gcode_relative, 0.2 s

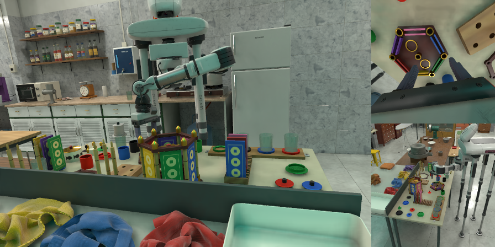R 529 -109 106, 0 1 -100, 77 -64 0, 77. Base. Camera 1581 83 416, -97 -2 -24, 0 100 -8

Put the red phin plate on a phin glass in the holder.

G91 G1 X-13.7 Y-46.6 Z-2.6
